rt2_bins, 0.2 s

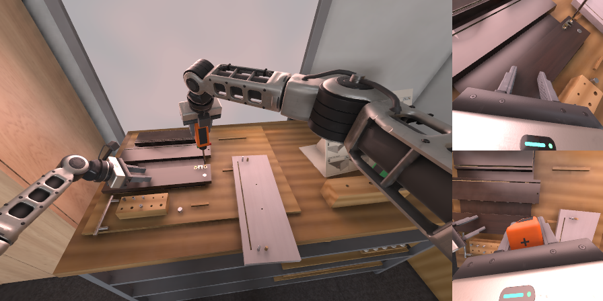R 605 28 214, 35 10 -93, 28 -96 0, 42. L 572 248 55, 42 -61 -67, -83 -56 -1, 44. Base. Camera 122 -9 542, 75 -7 -66, -10 -99 0

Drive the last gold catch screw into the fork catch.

0 128 127 127 128 128 107 181 128 128 128 128 128 128 153 128 128 128
